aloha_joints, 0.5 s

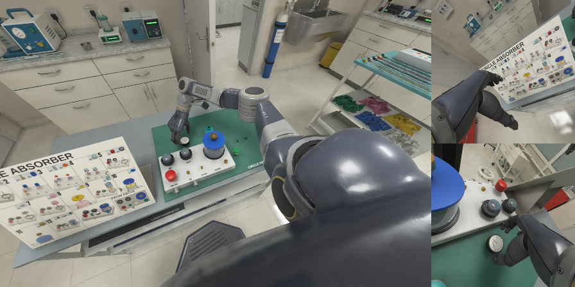R joints 19 78 -92 36 120 -88 -106, 560 -123 71, 0 0 -100, -49 87 0, 62, tips 15 8 125, 24 85 126, 6 85 126, -10 40 66, -21 39 60. L joints -91 -67 146 124 83 -114 16, 319 371 309, 0 0 -100, -100 0 0, 96, tips 15 12 123, 21 -106 124, 4 -106 125, -13 -107 122, -28 -104 102. Torso joints 555. Base. Head -30 54. Camera 97 -36 627, 51 -30 -81, -50 -86 0
[-1.586, -1.171, 2.555, 2.165, 1.451, -1.991, 0.283, 1.00, 0.015, 0.012, 0.123, 0.021, -0.106, 0.124, 0.004, -0.106, 0.125, -0.013, -0.107, 0.122, -0.028, -0.104, 0.102, 0.329, 1.360, -1.603, 0.625, 2.101, -1.542, -1.851, 0.65, 0.015, 0.008, 0.125, 0.024, 0.085, 0.126, 0.006, 0.085, 0.126, -0.010, 0.040, 0.066, -0.021, 0.039, 0.060, 0.555, 0.000, 0.000, 0.000, -0.528, 0.941]

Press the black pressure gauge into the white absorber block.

[-1.586, -1.170, 2.554, 2.164, 1.451, -1.990, 0.283, 1.00, 0.015, 0.012, 0.123, 0.021, -0.106, 0.124, 0.004, -0.106, 0.125, -0.013, -0.107, 0.122, -0.028, -0.104, 0.102, 0.317, 1.343, -1.603, 0.604, 2.089, -1.533, -1.868, 0.62, 0.015, 0.010, 0.125, 0.024, 0.085, 0.126, 0.006, 0.083, 0.126, -0.010, 0.041, 0.066, -0.021, 0.039, 0.059, 0.555, 0.000, 0.000, 0.000, -0.528, 0.941]
